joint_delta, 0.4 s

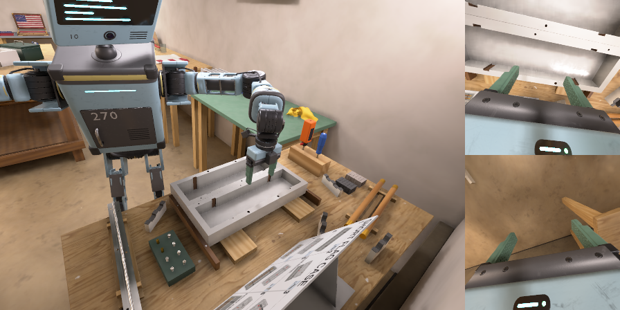R joints 120 71 -98 112 -87 90 -150, 436 -382 158, 1 0 -100, -17 99 0, 110. L joints 126 66 -110 85 97 -85 34, 508 478 152, 1 -1 -100, -29 96 -1, 90. Torso joints 457. Base. Camera 1084 174 643, -80 27 -54, 28 96 6

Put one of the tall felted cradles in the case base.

R500499500500500500500500 L500500500499500500499500 B511556472
